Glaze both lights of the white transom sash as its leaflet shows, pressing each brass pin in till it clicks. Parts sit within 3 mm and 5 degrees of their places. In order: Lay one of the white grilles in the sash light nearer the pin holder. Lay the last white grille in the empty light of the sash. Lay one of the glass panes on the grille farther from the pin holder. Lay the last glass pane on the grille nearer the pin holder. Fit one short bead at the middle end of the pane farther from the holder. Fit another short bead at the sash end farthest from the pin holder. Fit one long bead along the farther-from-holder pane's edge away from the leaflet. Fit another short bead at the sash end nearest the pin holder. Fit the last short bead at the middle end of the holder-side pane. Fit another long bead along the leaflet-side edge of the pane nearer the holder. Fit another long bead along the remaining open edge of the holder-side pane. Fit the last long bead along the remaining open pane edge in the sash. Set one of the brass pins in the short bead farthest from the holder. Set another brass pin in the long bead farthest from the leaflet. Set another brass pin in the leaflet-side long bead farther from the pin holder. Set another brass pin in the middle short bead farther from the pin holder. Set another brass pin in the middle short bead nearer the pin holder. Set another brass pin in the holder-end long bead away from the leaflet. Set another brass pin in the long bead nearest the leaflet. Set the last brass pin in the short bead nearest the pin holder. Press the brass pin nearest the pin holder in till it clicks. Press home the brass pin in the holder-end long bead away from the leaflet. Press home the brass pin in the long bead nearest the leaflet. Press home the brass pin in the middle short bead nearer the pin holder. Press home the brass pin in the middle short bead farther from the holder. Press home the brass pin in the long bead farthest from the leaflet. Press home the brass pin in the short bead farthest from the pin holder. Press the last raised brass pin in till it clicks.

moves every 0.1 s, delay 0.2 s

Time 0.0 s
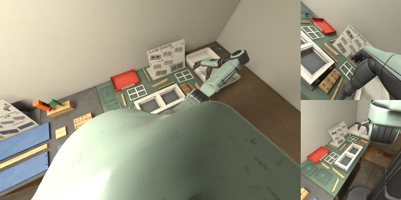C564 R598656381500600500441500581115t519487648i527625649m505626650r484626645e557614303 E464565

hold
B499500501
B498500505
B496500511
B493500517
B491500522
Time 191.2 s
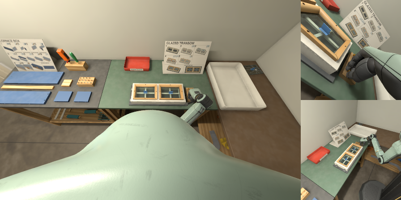C562 R588691356518598507501493600001t519546649i531566651m508566650r487549576e521659266 E500562

R500500500r500501497
R500493500
R500485500t501506498m500498499r500501497
R499479500r500501498
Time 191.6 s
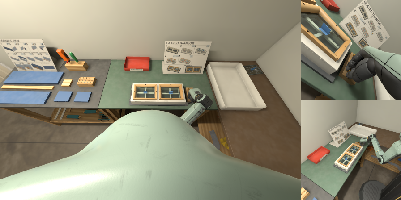C562 R588690355518598507500493600001t519546649i531566651m508566649r487550572e521659267 E500562

R494476501
R480472503
R464471505500500501500
R451475507499500502500
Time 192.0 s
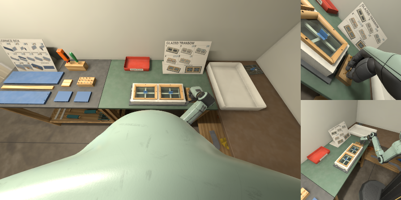C562 R586682356518598507501493600001t518546649i531566651m508565649r487550570e521659268 E500562

R443480508t502507498
R441486508500500502500
R440489508r500500499
R440491508500499502500
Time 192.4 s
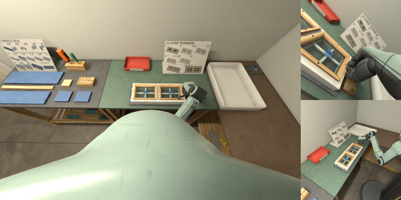C562 R564671359517598507501493600001t519546649i531566651m508565649r487550570e513660266 E500562

R439493508499499502500
R440494508499500502500
R439496508500500503500
R439497508
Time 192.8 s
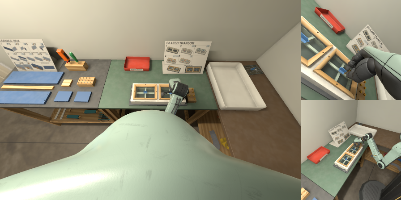C562 R534667363515599506501494600001t519546649i531566651m508565649r487550569e505662264 E500562

R439497508500499502500
R439499508
R440500509500500502500
R440501508500500503500
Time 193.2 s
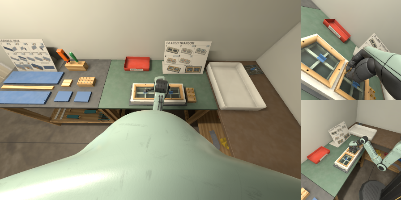C562 R511666366513599506501494600001t519546649i531566651m508565649r487550569e500662264 E500562

R440502508
R442504508500499502500
R446507507500499502500
R460509505500500502500
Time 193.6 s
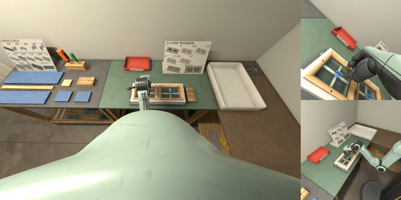C562 R484667370511599506501494600001t519546649i531566651m508565649r487550569e494661268 E500562

R475509503
R489505502
R497502500
hold
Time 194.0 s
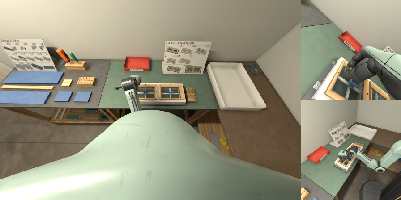C562 R468671372509599505501494600001t519546649i531566651m508565649r487550569e491660270 E500562

R500500500500499501500
hold
hold
R497501500500500499500
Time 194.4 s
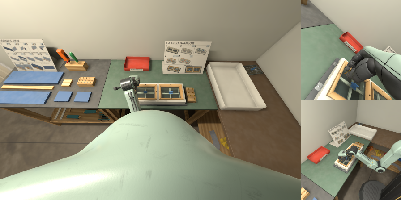C562 R468671372508600506501494600001t519546649i531566651m508565649r487550569e491660270 E500562

R493502499499501498500
R492504499
R494506500499500499500
R497507500
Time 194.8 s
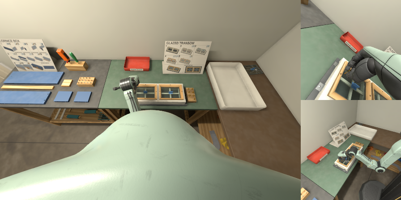C562 R466671372510599505501495600001t519546649i531566651m508565649r487550569e490660270 E500562

R499506500
R500505499
R500504499
R500504500
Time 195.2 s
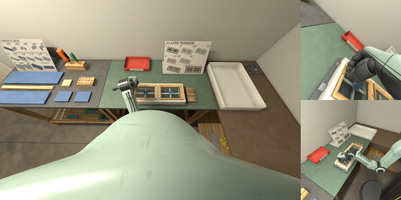C562 R465674372510599504501496600001t519546649i531566651m508565649r487550569e490660269 E500562

R500504500
hold
hold
R500500500
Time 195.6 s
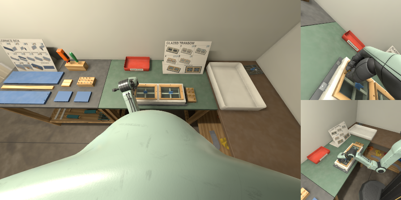C562 R465676372510599504501496600001t519546649i531566651m508565649r487550569e491661269 E500562

hold
Rt501509498i498494498m500497499
R500503501t502511496i498493497m500496498r500501499
R499505501t502512496
R499505501
R499505500t502508498i499494498m500498499r500500499
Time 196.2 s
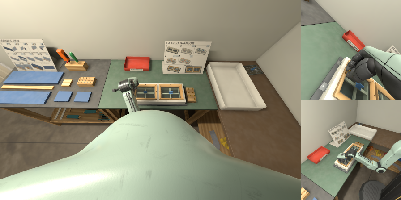C562 R465677372510599504501496600000t519547648i531566650m508565649r487551568e491661268 E500562

R500505500t502509497m500497499
R500506500i498493498
Rt502506498i498496498m500499499r500499502
Rt501499500i499500499m500503500r500497507
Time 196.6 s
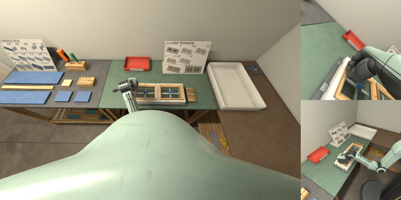C562 R464678372510599504501496600000t519547648i532566650m508565649r487551568e491661268 E500562

Rt501495500i500504499m500505500r500497509
Rt501494501m500505501r500498508
Ri499503500m500504501r500500506
R500498500t500497500m500503501
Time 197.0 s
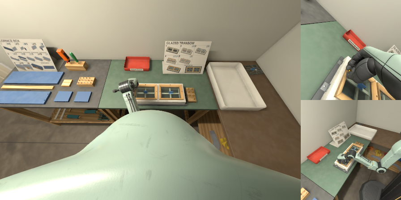C562 R465679372510599504501496600009t519542649i531570649m508570649r487548577e491661268 E500562

R500490500t500496500i500505500m500505500
R503481500t500495500
R514481499
R528484498t500498500
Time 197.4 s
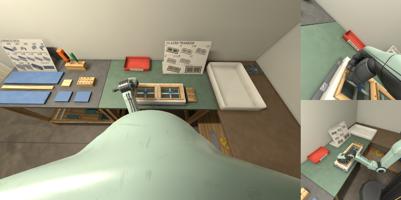C562 R465675372510599504501496600017t519538649i531574650m508575650r487548580e491661269 E500562

R546489498500500499500
R559493497
R564496496500500499500
R565498496501500498500
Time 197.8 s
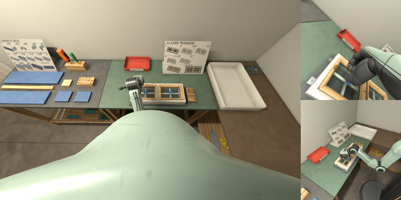C562 R484670371511599504501496600020t519537649i531575650m508576650r487548580e495661268 E500562

R565499496
R564501496500501498500
R565502497
R565503497500500498500
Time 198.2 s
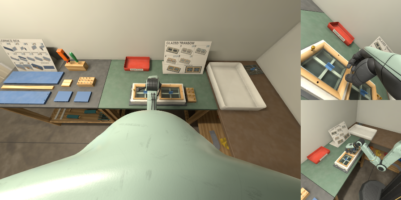C562 R512669369512599505501495600020t519537649i531575650m508576650r487548580e501662265 E500562

R565504497501500498500
R564505496501500498500
R564506496
R564506497500501498500
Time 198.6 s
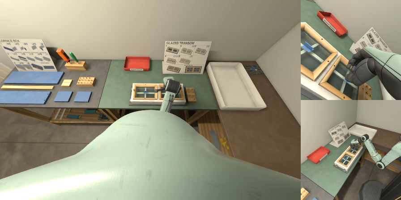C562 R541671367514599506500494600020t519537649i531575650m508576650r487548580e508661267 E500562

R564509497500501497500
R563511496
R561513496
R556515497501500498500
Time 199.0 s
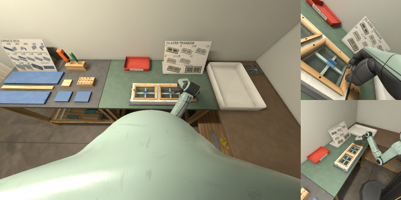C562 R569675365516599506500494600020t519536649i531575650m508576650r487548580e518659271 E500562

R541517498
R524517499
R509510500
R501503500
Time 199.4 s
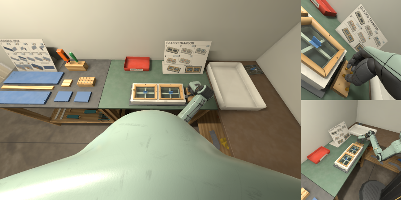C562 R588682364516598507500493600020t519536649i531575650m508576650r487548580e525656273 E500562

hold
hold
R500507500
R500513500
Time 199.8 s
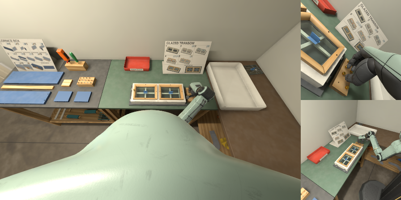C562 R589683364517598507500493600020t519536649i531575650m508576650r487548580e526656273 E500562

R499515500
R499514500t500503500i500499500m500499500
R500512500t500506500i500496500m500495500
R500509500
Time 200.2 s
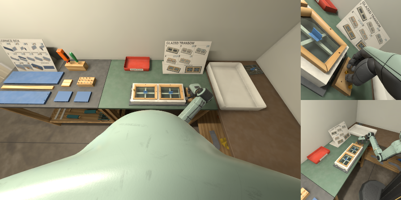C562 R588689364517598507500493600019t519537649i531575650m508575650r487548580e524657272 E500562

R500506500t500505500i500496500m500495500
Rt500505500i500496500m500495500
Rt500505500i500496500m500495500
Rt500505500i500496500m500495500
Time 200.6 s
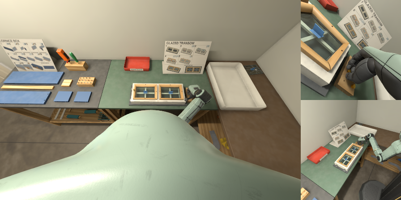C562 R589691364517598507500493600007t519543649i531570650m508569650r487548580e524657272 E500562

Rt500501500i500495500m500495500
Rt501504499i499499500m500499500
Rt501508497i499498499m499498498r500500497
Rr500500496
